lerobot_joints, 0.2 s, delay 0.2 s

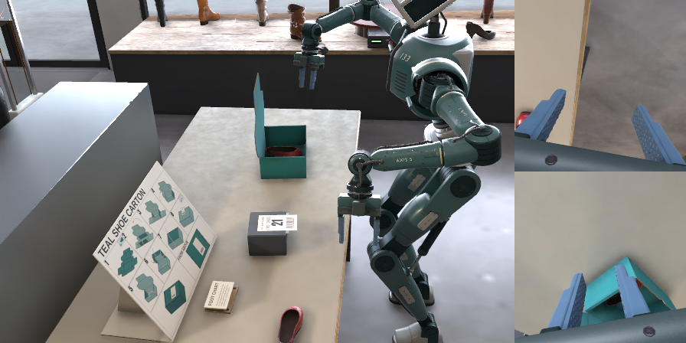R joints 113 65 -113 111 103 -72 -17, 441 -261 193, 11 22 -97, -87 49 1, 35. L joints 96 104 -107 110 64 -81 92, 295 595 105, 3 35 -94, -99 13 2, 78. Torso joints 389. Base. Camera 395 1808 1060, 11 -85 -52, -99 -9 -7
{"right_j1.pos": 113.3, "right_j2.pos": 64.7, "right_j3.pos": -112.7, "right_j4.pos": 111.3, "right_j5.pos": 103.4, "right_j6.pos": -71.7, "right_j7.pos": -17.0, "right_grip.pos": 32, "left_j1.pos": 95.9, "left_j2.pos": 104.3, "left_j3.pos": -106.6, "left_j4.pos": 109.7, "left_j5.pos": 64.2, "left_j6.pos": -81.2, "left_j7.pos": 91.9, "left_grip.pos": 71, "t1.pos": 389.3, "forward.pos": 0.0, "left.pos": 0.0, "turn_left.pos": 0.0}

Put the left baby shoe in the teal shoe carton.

{"right_j1.pos": 113.3, "right_j2.pos": 64.6, "right_j3.pos": -112.7, "right_j4.pos": 111.3, "right_j5.pos": 103.4, "right_j6.pos": -71.7, "right_j7.pos": -16.9, "right_grip.pos": 32, "left_j1.pos": 95.8, "left_j2.pos": 104.3, "left_j3.pos": -106.6, "left_j4.pos": 109.7, "left_j5.pos": 64.2, "left_j6.pos": -81.1, "left_j7.pos": 91.8, "left_grip.pos": 71, "t1.pos": 389.3, "forward.pos": 7.5, "left.pos": 17.3, "turn_left.pos": -0.5}
